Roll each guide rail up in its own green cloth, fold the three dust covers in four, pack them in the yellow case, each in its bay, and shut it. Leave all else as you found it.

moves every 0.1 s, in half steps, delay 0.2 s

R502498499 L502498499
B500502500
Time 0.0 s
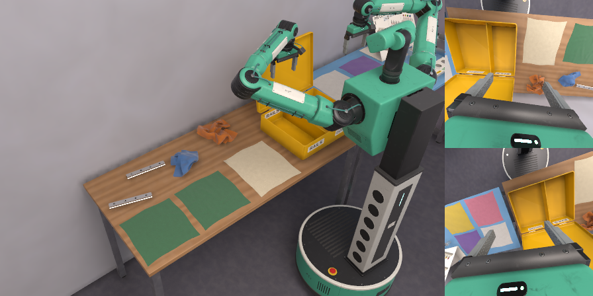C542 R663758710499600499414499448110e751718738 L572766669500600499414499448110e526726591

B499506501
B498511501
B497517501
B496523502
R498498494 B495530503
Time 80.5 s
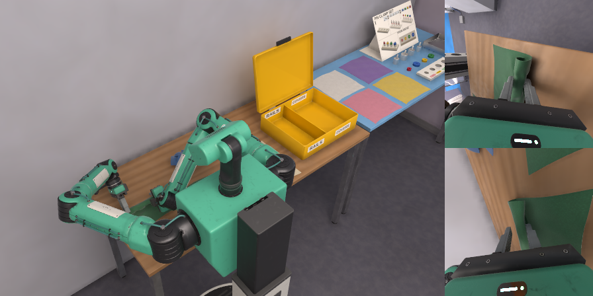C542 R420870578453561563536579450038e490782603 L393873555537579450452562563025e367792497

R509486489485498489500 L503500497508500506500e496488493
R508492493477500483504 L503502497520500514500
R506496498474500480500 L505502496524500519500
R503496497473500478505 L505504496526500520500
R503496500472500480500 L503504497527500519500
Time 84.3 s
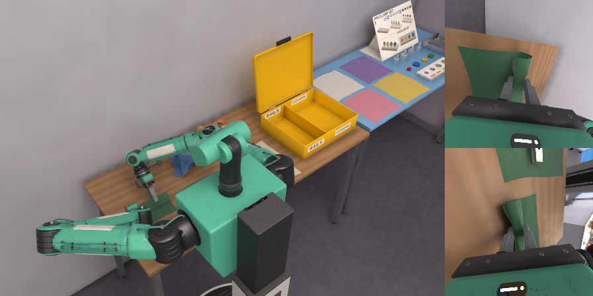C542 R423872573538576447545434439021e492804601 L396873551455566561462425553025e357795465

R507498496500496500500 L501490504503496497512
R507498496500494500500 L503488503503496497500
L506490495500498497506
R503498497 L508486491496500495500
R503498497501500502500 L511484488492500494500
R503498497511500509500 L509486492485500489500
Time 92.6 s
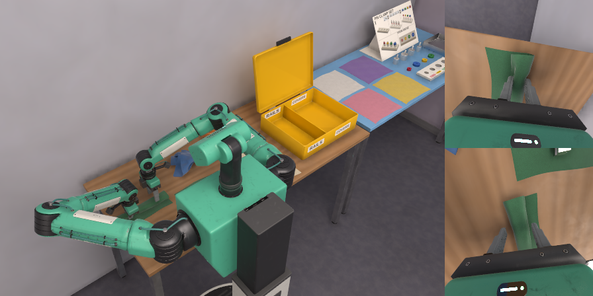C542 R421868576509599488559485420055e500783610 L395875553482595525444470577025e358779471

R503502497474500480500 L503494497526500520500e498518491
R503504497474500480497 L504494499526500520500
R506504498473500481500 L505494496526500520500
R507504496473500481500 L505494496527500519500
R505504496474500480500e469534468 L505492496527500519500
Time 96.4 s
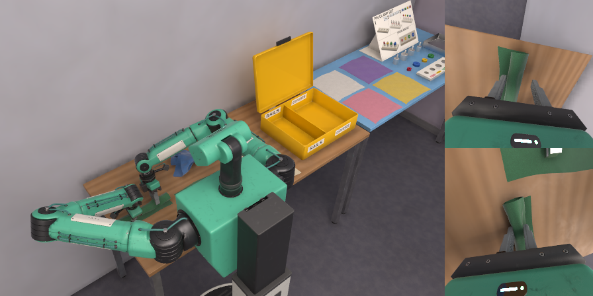C542 R424873572512598485560480422021e499785610 L398869549480594527443466575055e357776468

R503502500524500519500e497466497 L500500500476500481500
R504500499524500519500 L501498502477500483500
R504498499526500520500 L503498500477500483500
R505496496526500520500 L503498500477500483500
R505496496526500520500 L503498500477500483500
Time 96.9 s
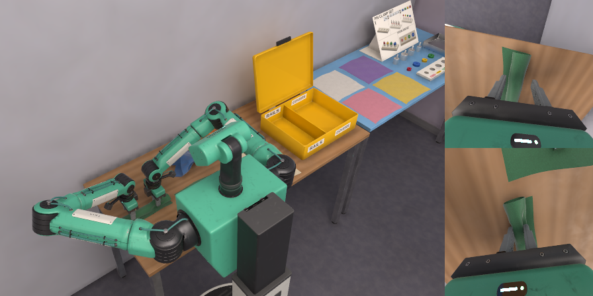C542 R424873571493599509560511421021e499776609 L397869550497600506439494579055e358775473

R503498497524500519500 L502500499477500483500e507508529
R503496497524500519500 L502500499477500483500
R504496499526500520500e478490482 L503500500477500483500
R503498497526500520500 L503502500477500483500
R505496496526500520500 L503504497477500483500
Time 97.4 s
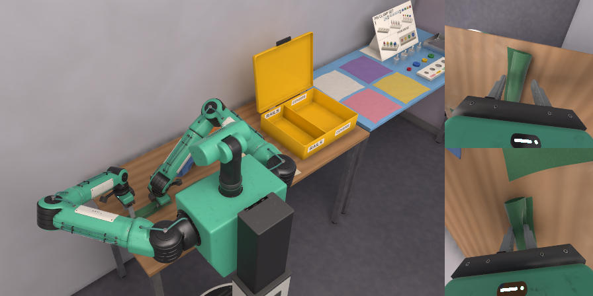C542 R425873571475591533556541428021e494771605 L397869550514598483441522578055e360777480

R505498496526502520500 L503504497477500483497
R503496497526502520500 L506502498477500483500e512518535
R503496497526500520500 L506502498477502483500
R505496496526500520500e481530487 L505504496477502483500
R505494496522500518500e490540495 L506504495478500484495
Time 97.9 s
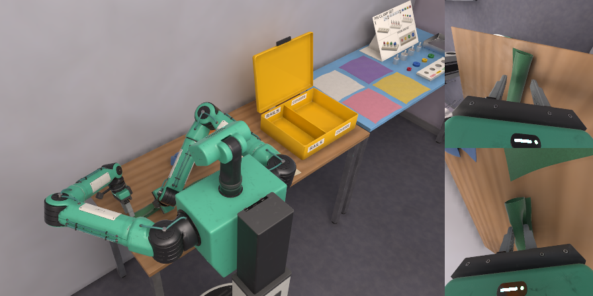C542 R425872570460574554545567441021e487774599 L398870549530587462447548570052e363783489

R503494497513500512500 L506506495488500492500
L508510493496500498495
L508508491
L508506491500500500490
R503496500
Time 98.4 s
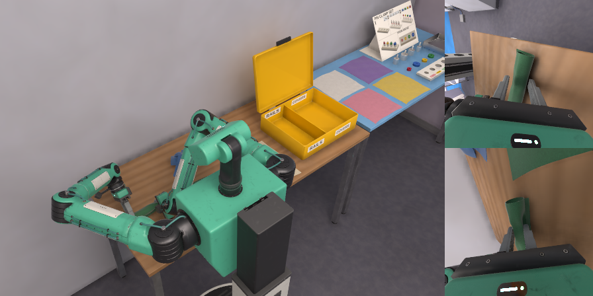C542 R426872569453562563538579451021e485779597 L399872548538579451453562563042e364787492

L502500499
L503500500
hold
hold
L502498499501500502468
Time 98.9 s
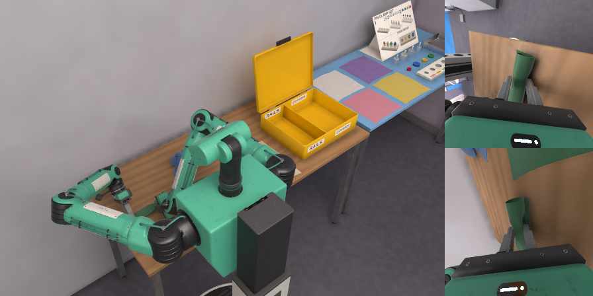C542 R426872570453562563538579451021e485779597 L399873547538579451453562563032e364788492

hold
hold
hold
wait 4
R493496514 L493496514
R481496527 L483496526
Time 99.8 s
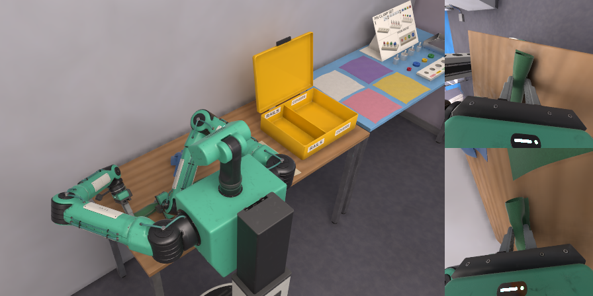C542 R426872569452562563538579452021e485779597 L399873547538579452452561563025e364787492

R477498534 L480498531
R478496533 L480498531e516504534
R480494531 L481496530500502500500
R480494531 L481496530
R477496531500502503500 L480498531
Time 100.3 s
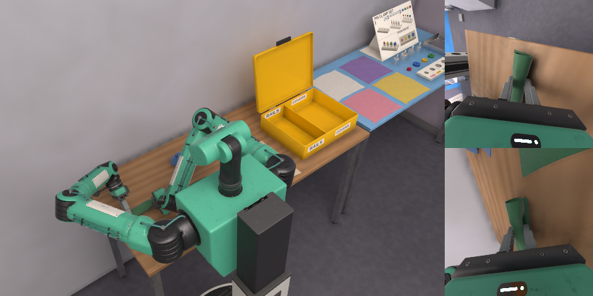C542 R420872577453562563538579451021e487778600 L394873555538579452452561563025e368788498

R477496531e517518517 L478498530500502500500
R477496531e523532523 L481498530
R478496533 L482496531
R480496531 L481496530500502500500
R478498530 L480500528
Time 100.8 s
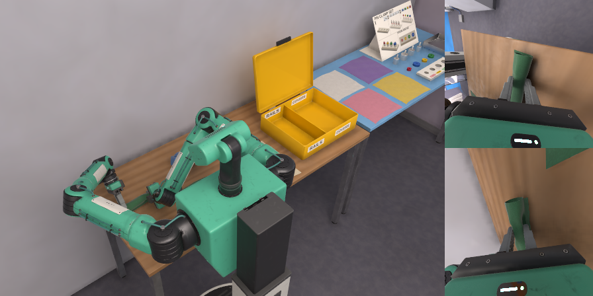C542 R414872586453562563538579451021e491781603 L387873564538579451452562563025e372791506

R477496531 L481498530
R478496533498502504500 L481498530
R480494531 L481498530
R480494528e500502500 L484498527
R488494516500502503500e496500495 L492498515e529516533
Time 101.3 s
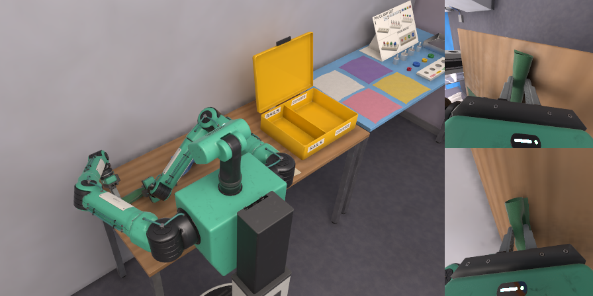C542 R407872595453562563538579451021e492782605 L380873573538579451453562563025e380795516

R495494504 L500496503
hold
L505498496
L505498496500502500500
R500496500500502503510
